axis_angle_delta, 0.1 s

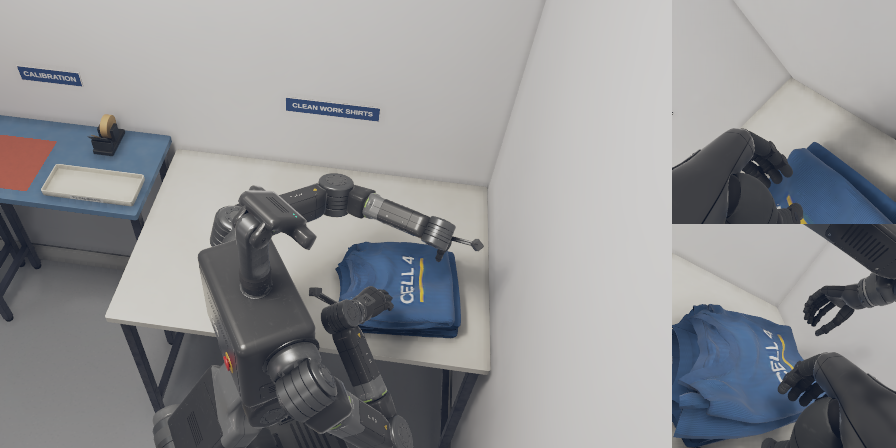R 312 45 956, 23 11 -97, 88 40 26, 50, tips 14 15 124, 21 79 125, 4 79 125, -12 80 122, -27 82 110. L 572 122 992, 0 0 -100, -68 -73 0, 29, tips 15 -25 124, 21 -69 126, 4 -70 125, -12 -70 122, -27 -72 109. Base. Camera -226 -778 2444, 30 58 -76, 91 -42 4

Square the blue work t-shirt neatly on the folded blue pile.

right position: 0.0 0.0 0.0; rotation: -0.84 -0.54 0.03 0.1; gripper: 5.0; thumb: 0.0 0.0 0.0; index: 0.0 0.0 0.0; ring: 0.0 0.0 0.0; little: 0.0 0.0 0.0
left position: -0.4 0.8 0.1; rotation: -0.19 -0.23 -0.96 3.7; gripper: 3.0; thumb: 0.0 0.0 0.0; index: 0.0 0.0 0.0; middle: 0.0 -0.1 0.0; ring: 0.0 0.0 0.0; little: 0.0 -0.1 0.0
base: 0.0 0.0 0.0
